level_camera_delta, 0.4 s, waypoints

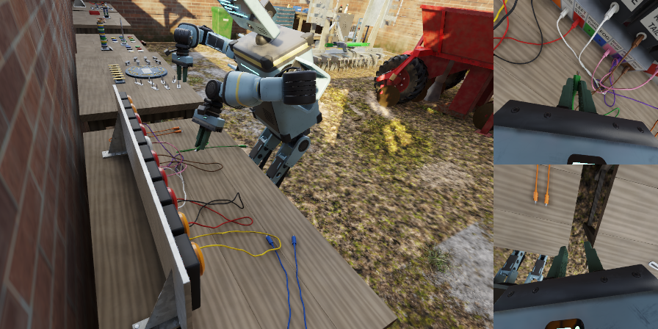R -308 459 1423, -6 100 -6, -80 -1 60, 32. L -128 518 851, -27 91 -33, -82 -4 57, 12. Base. Camera 686, 5 57 82, 100 -9 0

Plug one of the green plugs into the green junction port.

R500501500500500500500 L490534403491537508488 B500500500
